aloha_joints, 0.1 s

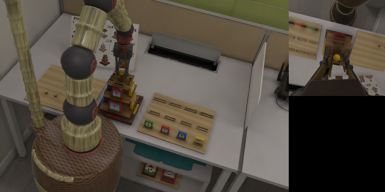R joints -16 3 37 103 0 37 164, 483 132 273, -1 0 -100, -53 85 0, 28. Torso joints 307. Base. Camera -556 -586 1454, 60 33 -73, 56 -82 9
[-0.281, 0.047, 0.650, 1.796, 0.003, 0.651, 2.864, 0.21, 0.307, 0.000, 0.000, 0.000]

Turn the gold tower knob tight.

[-0.285, 0.045, 0.652, 1.798, -0.005, 0.644, 2.944, 0.13, 0.307, 0.000, 0.000, 0.000]
